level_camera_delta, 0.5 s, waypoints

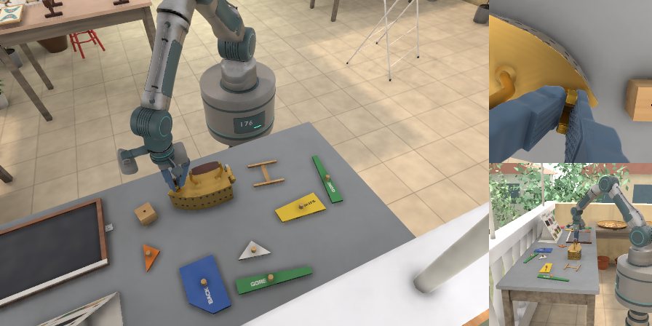R -242 688 525, 0 100 0, -92 0 -39, 7. Base. Camera 793, -3 75 66, 100 4 0

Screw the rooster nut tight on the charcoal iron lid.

R500501501501558500516 B500500500
